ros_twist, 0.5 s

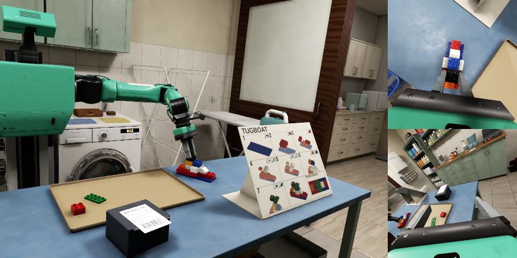R 569 -209 227, 83 48 -27, 39 -86 -33, 110. L 537 522 90, 33 16 -93, 43 -90 -1, 31. Base. Camera 1438 -189 431, -77 61 -20, 61 79 8

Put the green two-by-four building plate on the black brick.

right_twist: {linear: {x: 0.001, y: 0.001, z: 0.000}, angular: {x: 0.00, y: 0.00, z: 0.00}}
right_gripper: {position: 0.110}
left_twist: {linear: {x: 0.000, y: -0.001, z: 0.011}, angular: {x: -0.01, y: 0.01, z: 0.00}}
left_gripper: {position: 0.042}
cmd_vel: {linear: {x: 0.000, y: 0.000}, angular: {z: 0.000}}
